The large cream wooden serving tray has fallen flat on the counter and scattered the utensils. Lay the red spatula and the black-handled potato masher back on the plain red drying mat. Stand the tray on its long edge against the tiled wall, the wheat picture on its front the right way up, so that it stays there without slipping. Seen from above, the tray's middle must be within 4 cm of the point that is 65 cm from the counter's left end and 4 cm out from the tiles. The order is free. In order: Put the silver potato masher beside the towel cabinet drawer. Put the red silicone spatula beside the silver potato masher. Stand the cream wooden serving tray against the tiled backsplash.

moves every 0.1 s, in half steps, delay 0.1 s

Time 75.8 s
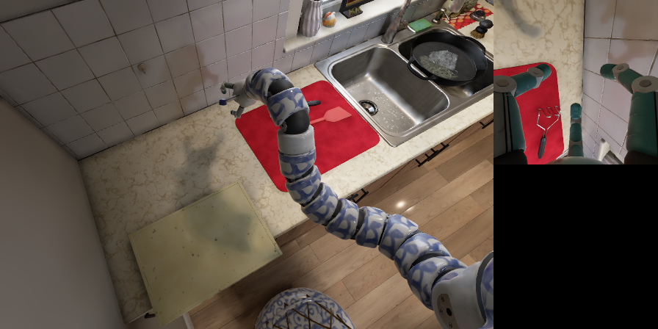C562 R489683411462580547510453588074t500455647i539522647m461522647e538665331

R436500403503536504500
R439502394503536504500
R444504387505534503500
R451506380505534503500
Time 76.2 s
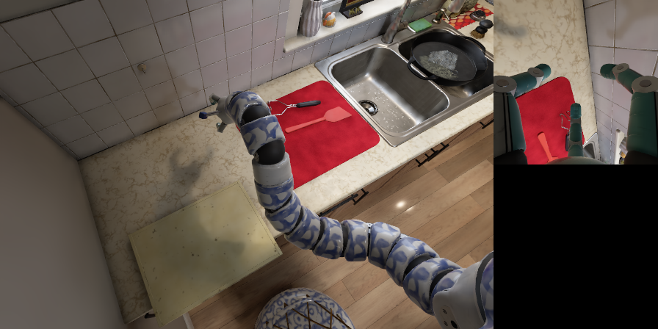C562 R480683398468578553527453584074t500455647i539522647m461522647e522667311

R456510373506532501500
R461512368506532501500
R465512364508530501500
R472510363510530502500
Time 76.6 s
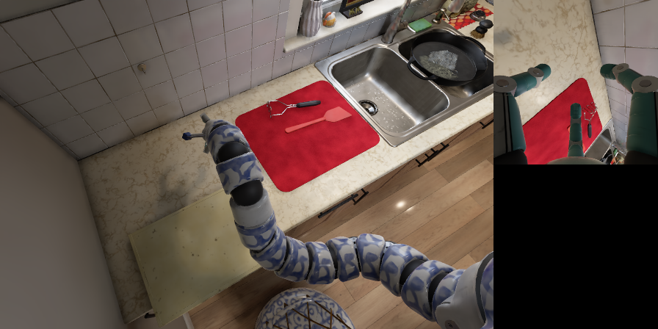C562 R473685379477576560543452577074t500455647i539522647m461522647e511669287

R479510364512528502500
R487512364514526502500
R491512364514522502500
R495514365516520501500e499538350
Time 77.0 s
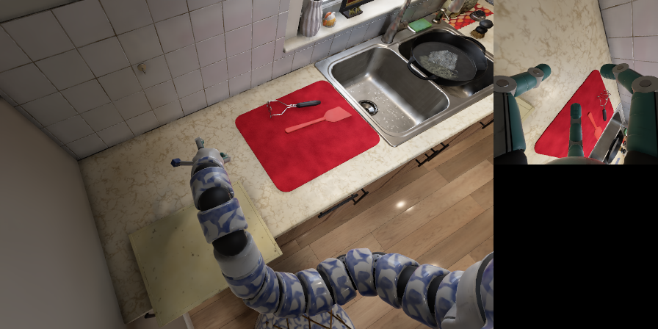C562 R470687357485572567555450566074t500455647i539522647m461522647e505674262

R501512366518520501500
R506512368521518503500
R510510367523516503500
R512510369523512505500
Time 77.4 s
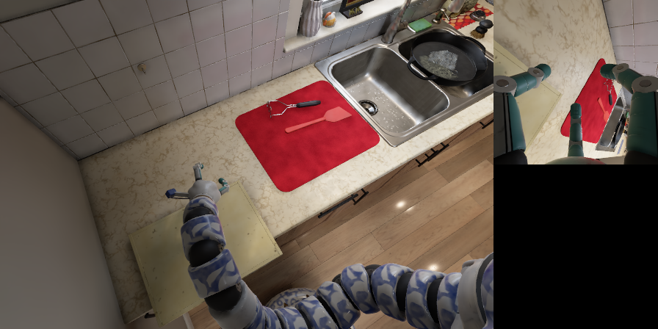C562 R470690333492564576563444554074t500455647i539522647m461522647e506680237

R514512370525510506500
R518512372528508508500e553568370
R522510371530506510500
R525508373532504509500
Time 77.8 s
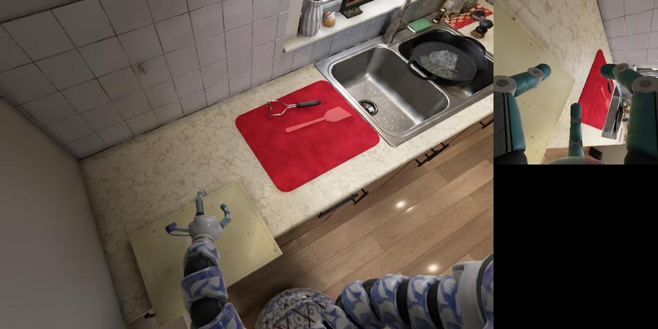C562 R473692313494553584568441542074t500455647i539522647m461522647e512691215

R529512374532500511500
R529512376534496513500
R530512378535492517500e603590411
R531510386535490517500e608590424
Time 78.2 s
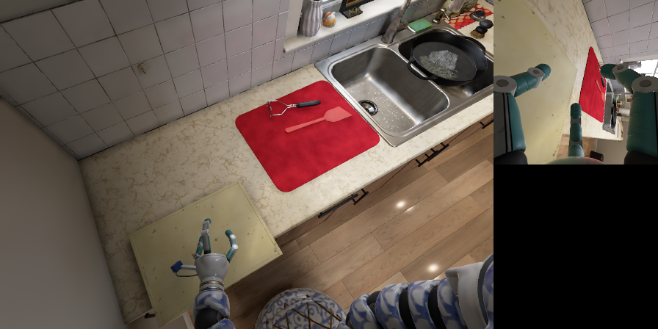C562 R478693295491539591572439533074t500455647i539522647m461522647e526704197

R530512396533488517500e607594445
R532512404531486517500e597606473
R530514406529484518500e593618500
R530516408529480520500e593624522
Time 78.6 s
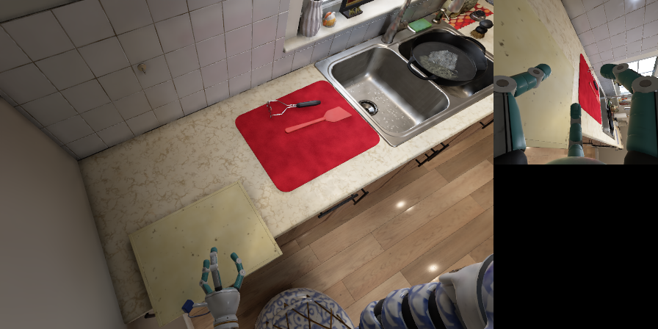C562 R483695276480518596576441527074t500455647i539522647m461522647e544719186

R530516408530476522500e598618533
R531520412530474522500e607608538
R531528414530472522500
R530550418532470521500
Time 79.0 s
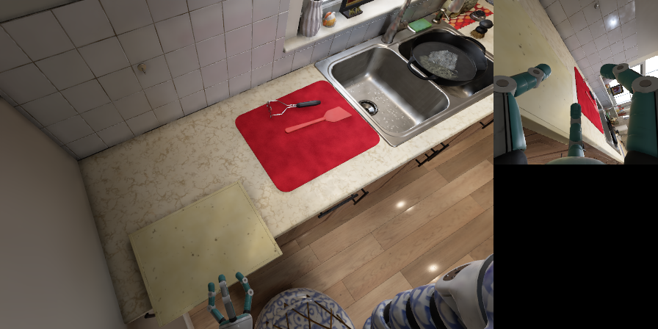C562 R488697261466499594579446529074t500455647i539522647m461522647e560738190

R529570427532472523500
R520598446532478521500
R511614468529488518500e560598598
R504620487524494512500
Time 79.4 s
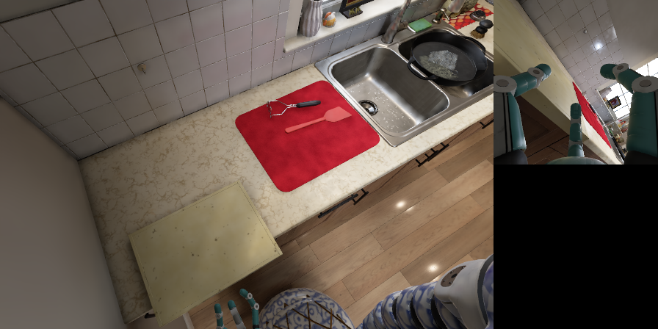C562 R492705250454481587581451532074t500455647i539522647m461522647e578756202

R500606498518498509500
R500580502511500506500
R498552500
R500528500
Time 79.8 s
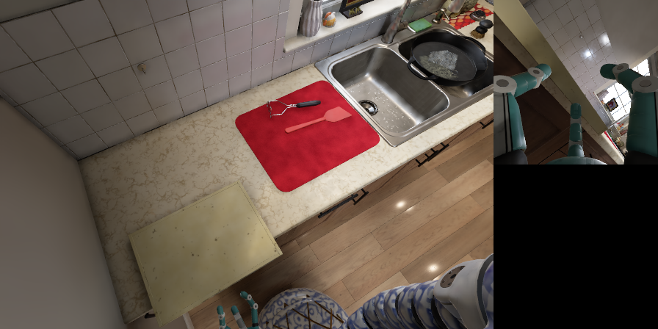C562 R493724248454466582584453528074t500455647i539522647m461522647e583768215

R500512500
R500504500
hold
hold
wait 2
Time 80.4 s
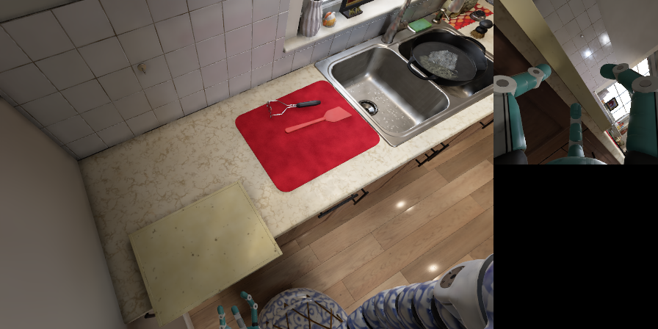C562 R493726248454466582584453528074t500455647i539522647m461522647e583769216

R500502500
hold
R498502500
R498502500
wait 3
R495500507
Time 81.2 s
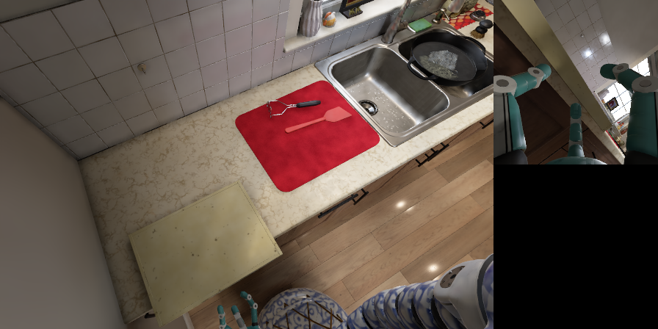C562 R492727249454466582584453528074t500455647i539522647m461522647e583769217

R490502516
R483502531
R475504544
R470502553
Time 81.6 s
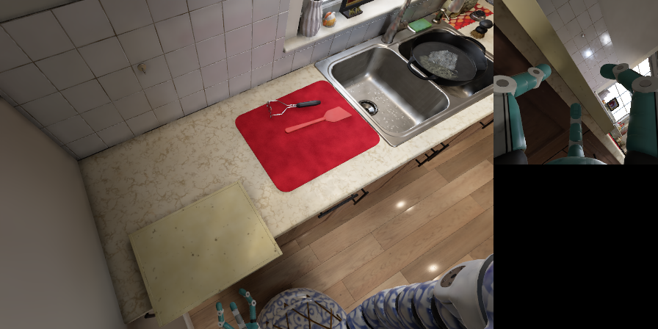C562 R491727252454466582584453528074t500455647i539522647m461522647e582769218

R468502554
R469498549e482498525
R474492542e485496519
R481480531e487494510
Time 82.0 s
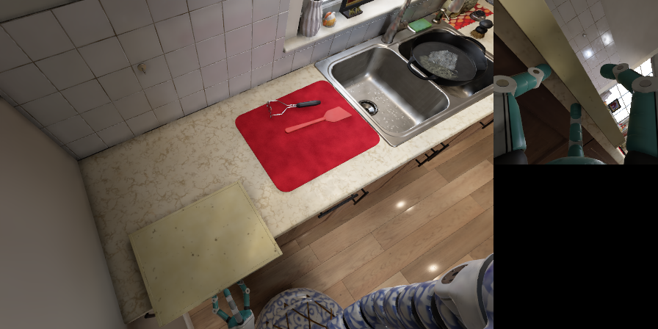C562 R486727260454466582584453527074t500455647i539522647m461522647e578769223

R489468520e488490504
R494450511
R495434507
R495422507500500500500
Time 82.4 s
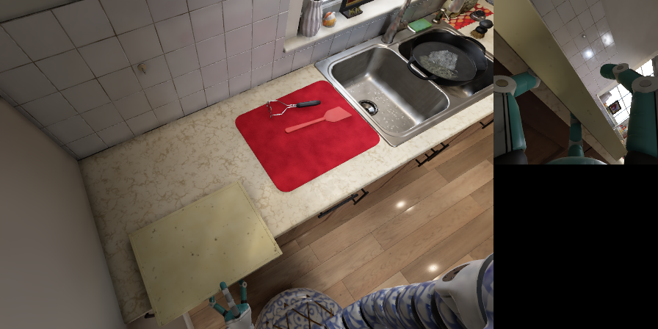C562 R484722264454466582584453528074t500454647i539522647m461522647e576768224

R493414509t500501500
R492410515498500500500e473466480
R491410518t500502500e470464478
R487412522e466464479
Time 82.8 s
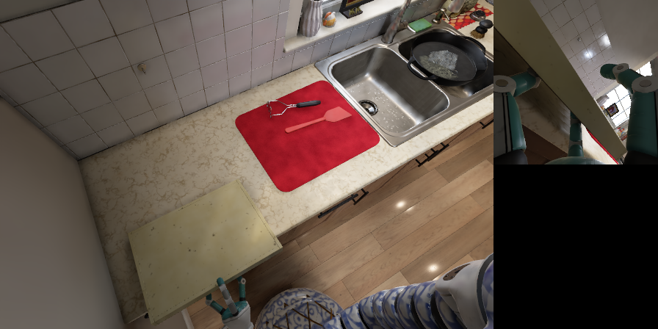C562 R483708266454468583584453528074t500454647i539522647m461522647e572763222

R486412525500500500500
R484414529t500502500
R481416531
R480418538498500500500
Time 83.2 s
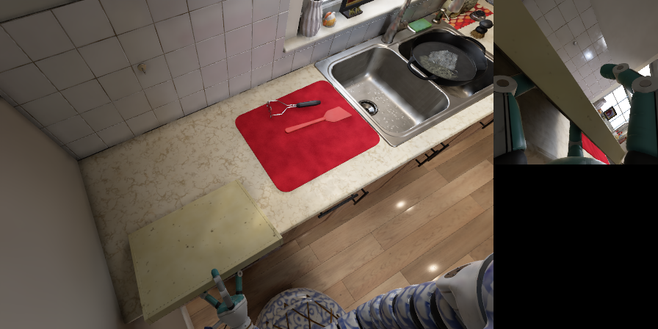C562 R480695270454468583583453528074t500455647i539522647m460522647e566757218

R478420542e451454483
R477424544m502501500e451454483
R475428548500500500500
R471430549m501500500
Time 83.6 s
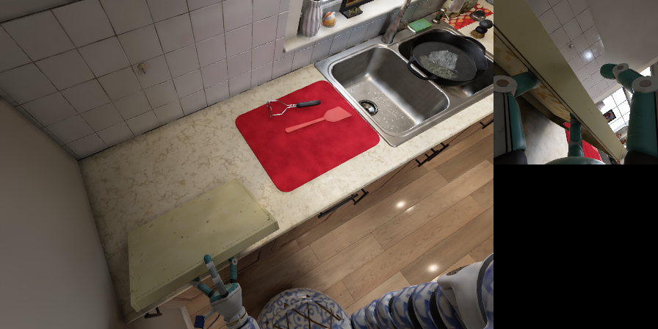C562 R476681277454470583583453529074t500455647i539522647m460523647e558749215

R470432553
R468438556500498498500
R467440560
R467444562e441444499
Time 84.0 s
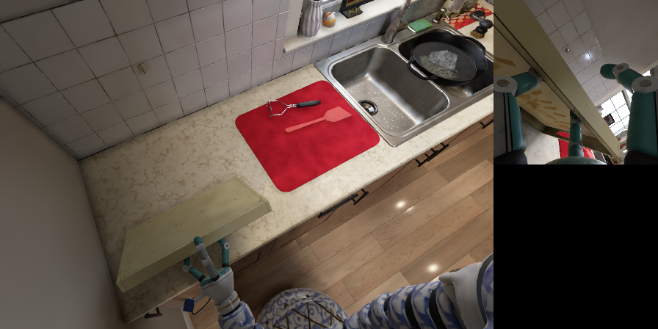C562 R472671285454470584583452529074t500455647i539522647m460522647e548741215

R467446562498498500500e444444503
R474458551e454454505
R480470538e467466507
R489480522
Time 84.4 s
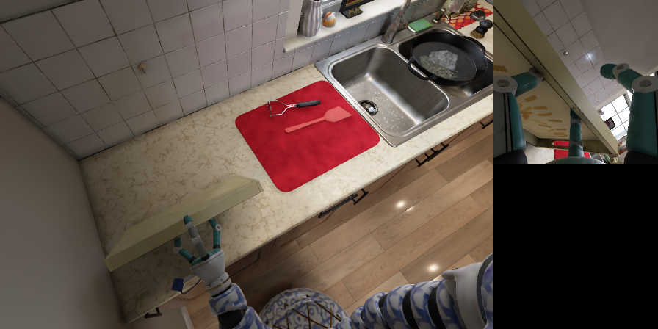C562 R466662296454471584583452530073t500456647i539522647m461522647e539732215

R496490511
hold
hold
R493494509500500500500t500506500i495497500m506497500
R489490520t500512500i490494500m511494500
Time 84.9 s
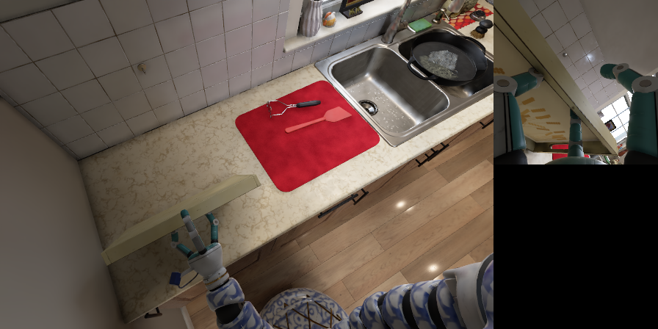C562 R465661298453471584583452530074t500455647i539522647m461522647e537730216

R484488529t500512500i490494500m511494500
R483488531t500513500i489494500m511494500
R483488531498500498500t500498500i489494500m512494500
R483488531i489494500m512494499
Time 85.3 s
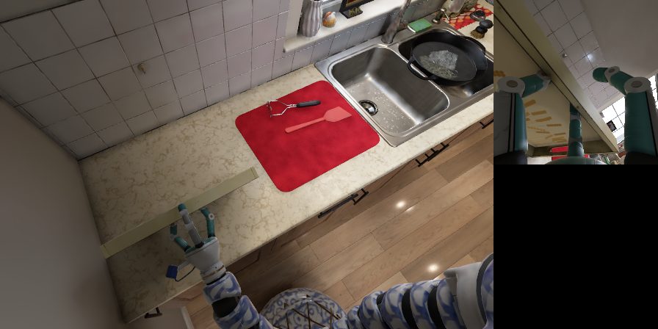C562 R463659302454471584583452530051t500466647i528516647m470516647e533728218

R484492527495500497500i489494500m513494499
R487494522495498497500t500507499i498499499m505499498e483472497
R488494516493498497500t500513498i496498497m508498496e486472490
R490496516493498497500t500516496i492495494m512496493e487472492
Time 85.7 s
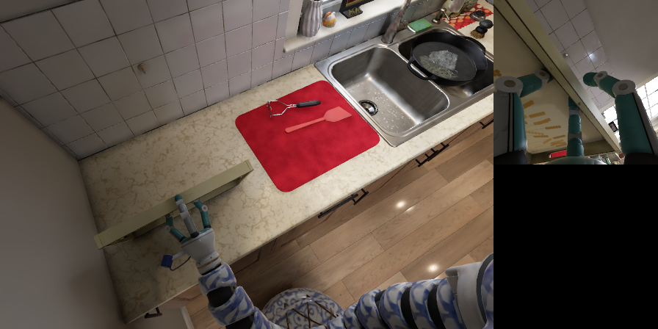C562 R460658306454473584582452530038t500462647i517510647m478510648e530725220

R490496514493500497500t500512497i491494495m513495494e485474494
R490496516493500497500m511496496
R492494515493500495500t500505499
R492494515i495497499m508499498
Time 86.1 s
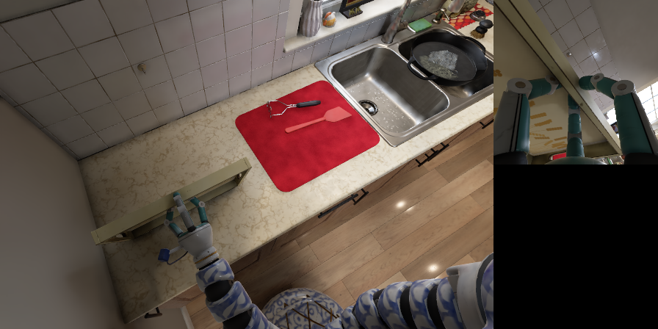C562 R458658309453477585581452533018t500479644i511507642m485506643e527721219

R492496515493500495500
R492496515493500497500
R492498515493500497500t500505499i493496497m509498497
R492498515493500497500
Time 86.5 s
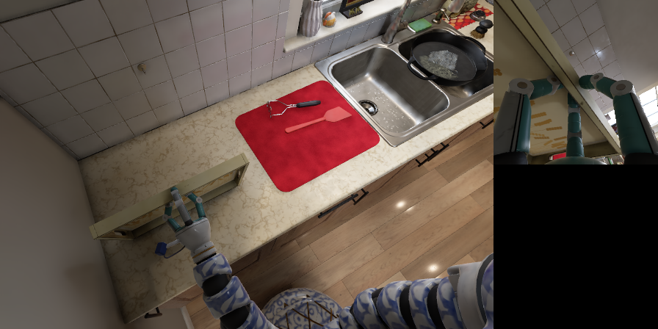C562 R457657312452482586580451534015t500481644i512507644m487504643e525716219

R492500513493500495500
R492500515493500495500
R490500516493500495500
R491500518493500497500
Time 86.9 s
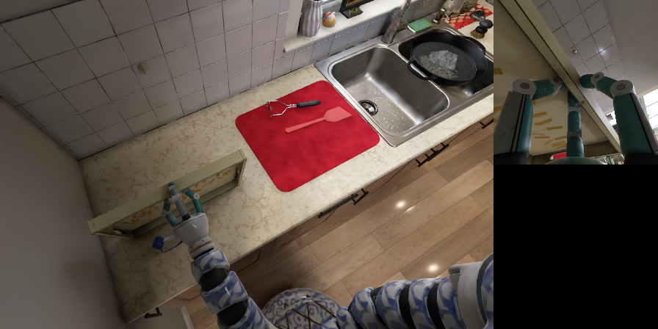C562 R455657315452486587579451536012t500483644i513507645m489503643e522713219

R489498520491500495500i490495495m505501498
R488498524489500496500
R481498535485500492500
R475496546482500491500
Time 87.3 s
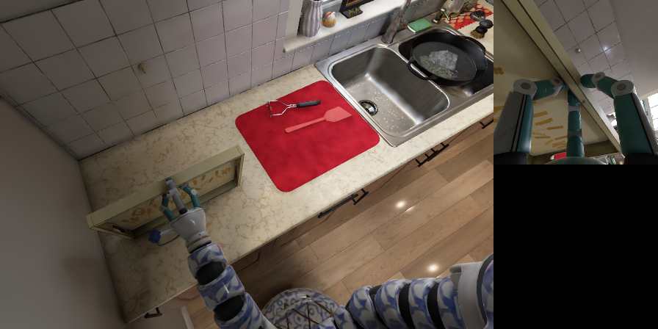C562 R453657318452491587578450538011t500485643i514508645m491502643e520709221

R472488551480498489500i490495495
R473476549482498489500
R480458538484498490500
R486442525489500494500
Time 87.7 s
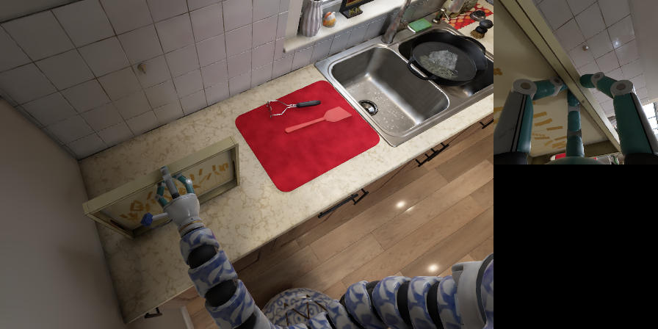C562 R449657326452502587575450543011t500484644i513507645m490501643e513701227

R492444513t500504499i490495496m507501498
R497452509496500499500
R501468504m508501498
R502484500498498500500
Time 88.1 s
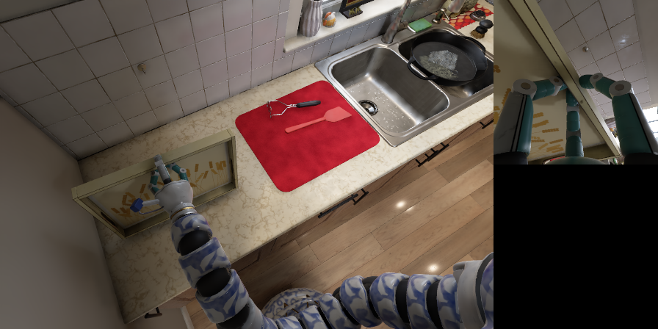C562 R446650330452508587574450545011t500484644i512506645m489500643e507691231

R502494498t500505498i490494495m510501497e503488495
hold
hold
hold
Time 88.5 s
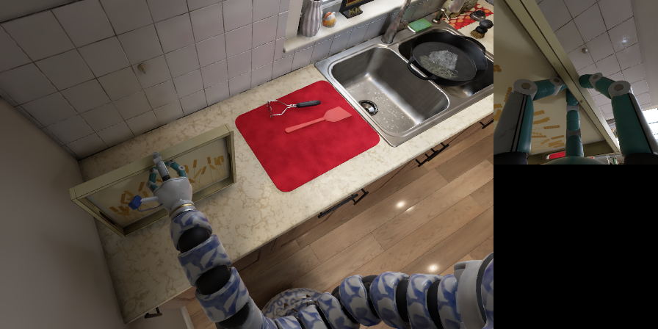C562 R446647330451509587573450546011t500484644i512506645m490500643e507689231

R508496513
R513494530
R524492561
R532492588
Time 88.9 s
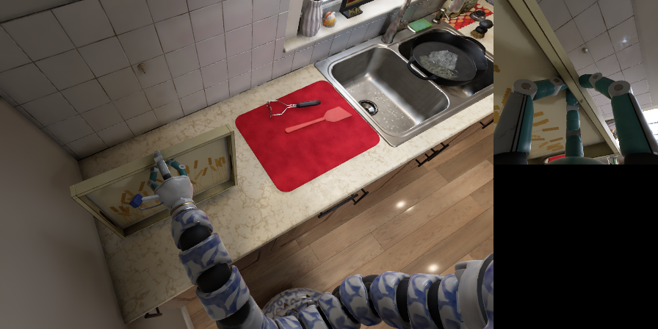C562 R447647332451509587573450547011t500484644i512506646m490500643e507688232

R539492607
R543492617
R543494621
R543496623t500506498i489493494m510502496
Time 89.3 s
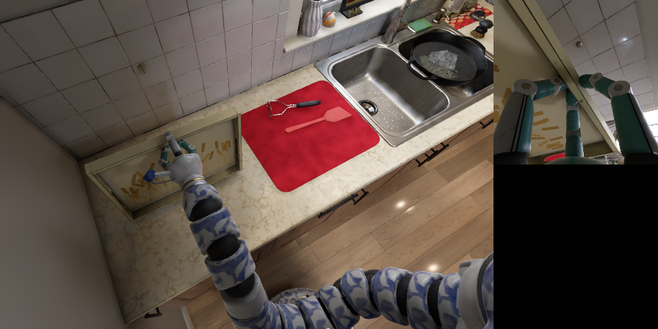C562 R451646346451509587573450546011t500484644i512506646m490500643e507686244

R543496623
R545496622
R545488620
R545480620
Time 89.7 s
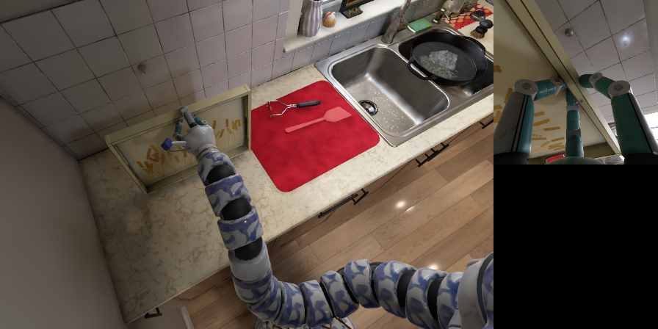C562 R459646369451509587573450546011t500484645i512506646m490500643e508685261

R543464617
R542452613
R542448613
R542452613
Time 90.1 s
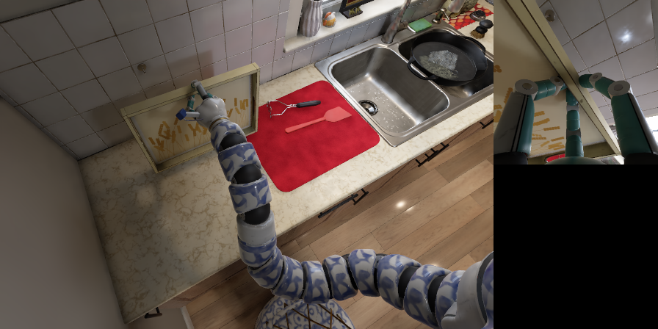C562 R466642389452509587574450546011t500484645i512506646m490500643e511682281

R540466615
R543480619
R545490620m510503497
R543494621
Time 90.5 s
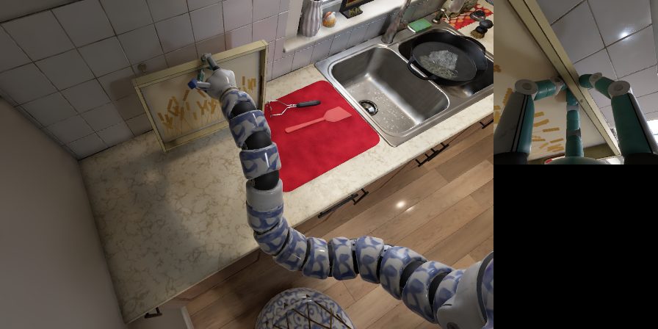C562 R472637408452509587574450546010t500484645i512506646m490500643e516678302

R540500615
R536504604
R527522581
R519534558
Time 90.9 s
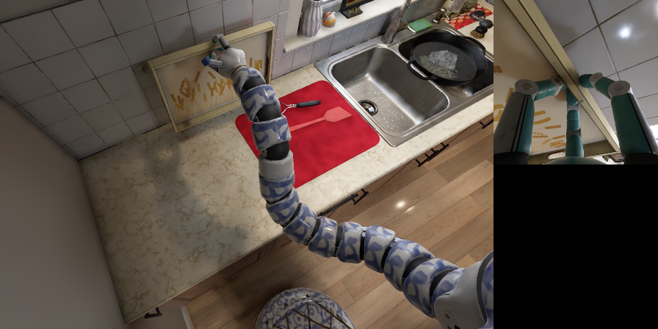C562 R478637426452509587574450546010t500484645i512506646m490501644e526678322

R510546539
R502552528i488494494m509500496
R501554522
R501552518
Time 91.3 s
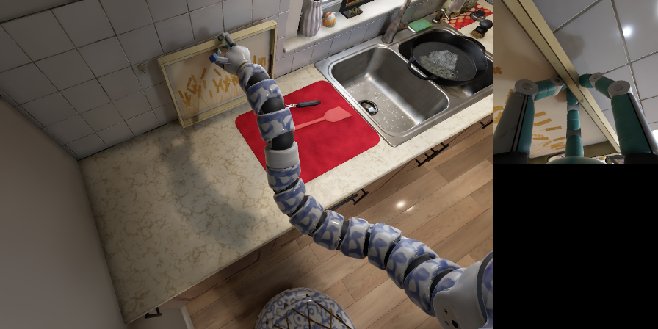C562 R481644437452509587573450546010t500484645i512506646m490501644e531683329

R502544512
R503534508
R500528502
R500526498
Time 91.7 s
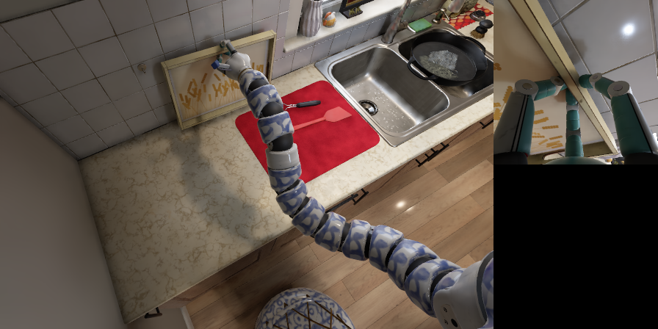C562 R481653441451509587573450546010t500484645i512506646m490500644e533688330

R496524501
R494518503498500498500
R489510510493500497500
R486510516491500495500
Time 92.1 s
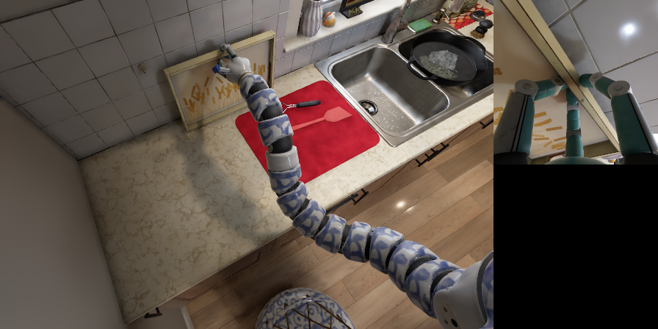C562 R481657441451509587573450546010t500485645i513506646m491500644e534691330

R483508523489500494500
R482508525487500494500
R484504525487500492500
R486504525489500494500
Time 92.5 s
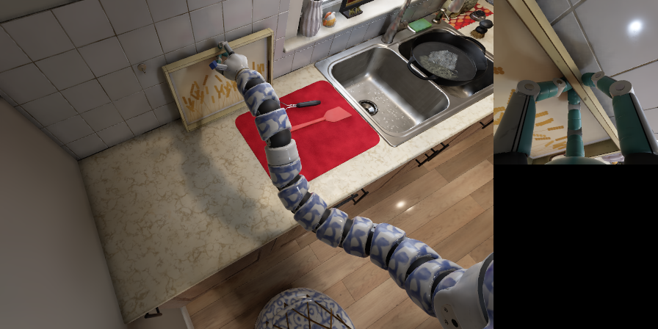C562 R479658445452514586572451548008t500488643i516509648m494501643e534687335

R489504518491500493500
R492504511493498495500i485492492
R495502505
hold
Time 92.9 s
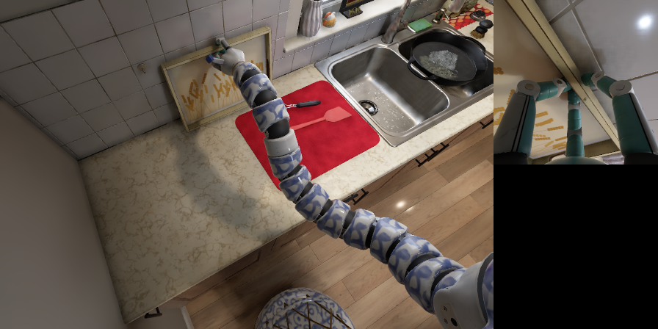C562 R477658448453520586571451551007t500488643i515508647m494500642e535683340

R496504503498500498500
Rm505501498
hold
hold
Rt500499500i488494494m503502499
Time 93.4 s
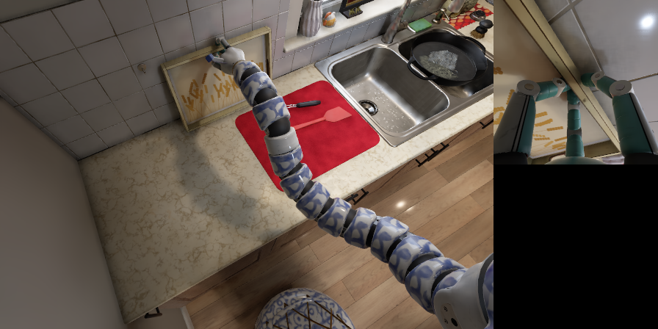C562 R477658449452521585570451551007t500488643i515508647m494500642e536682341

Rt500492502i498500497m493508502
R496502499t500484503i508506499m483514504
R498500498t500483503i512508500m480515504
R497496496t500486502i512507501
R497494496t500489502i507504501
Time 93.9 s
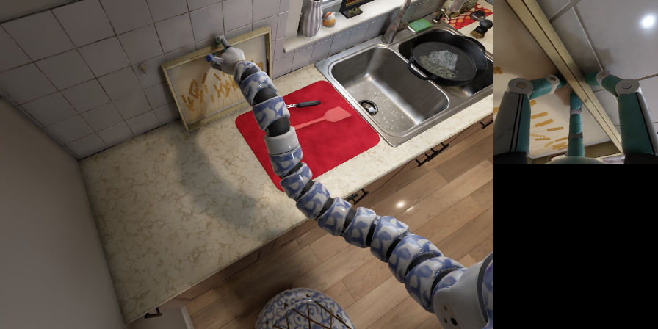C562 R477658449453522585570451552025t500479645i519511646m484509645e536682341

R499494492t500492501i502501500
R504494485t500494501m498501501
R510490474
R516486461t500502500
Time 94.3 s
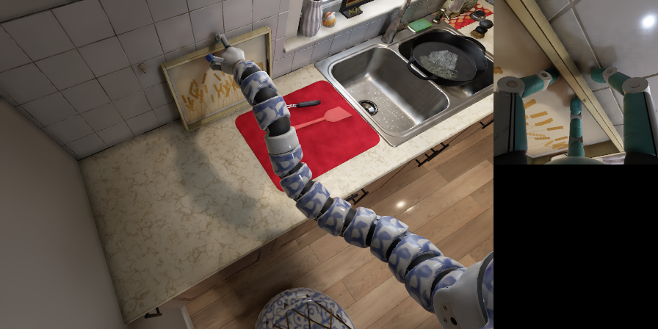C562 R477658449452522585570451552049t500465647i527516646m473516646e535682341

R524484448t500504500
R533480436
R542478421
R546478408
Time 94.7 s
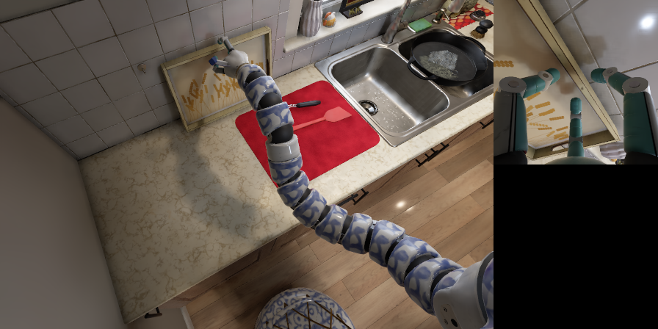C562 R480656443452522585570451552048t500467647i527516646m472516647e533683334

R552474403
R552474405
R542484421
R531488440e481488442
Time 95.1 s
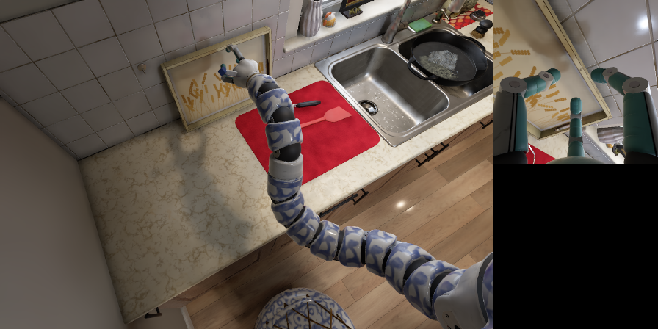C562 R488652428451522585570451552048t500468647i527516646m472516647e529683320

R517492465
hold
R501494492
hold
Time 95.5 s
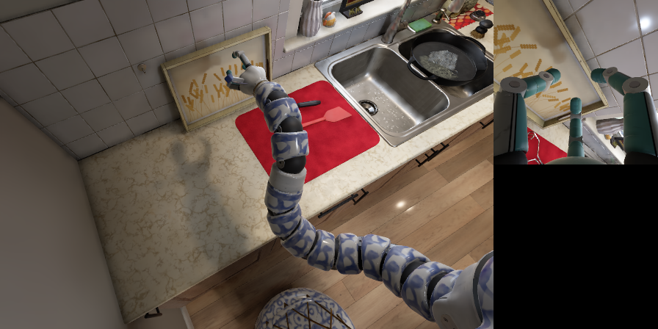C562 R493650419452522585570451552048t500468647i527516646m472516647e527682312

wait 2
R500498498
hold
R502496498
R501496496
hold
